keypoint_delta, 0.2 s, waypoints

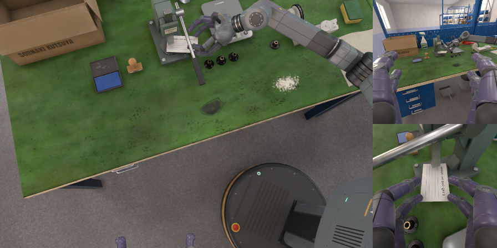R 40 925 584, -80 60 2, 3 0 100, 55, tips 22 -37 176, 22 37 176, -22 38 176, -22 -38 176. L -71 712 -127, -4 7 100, 100 8 3, 151, tips 22 88 176, 22 -88 176, -22 -88 176, -22 88 176. Camera 998, 1 97 25, 100 -1 0

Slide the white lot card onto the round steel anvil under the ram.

R464502502500499496500499505t500500499i500500500m500494499r500508499 L500500500
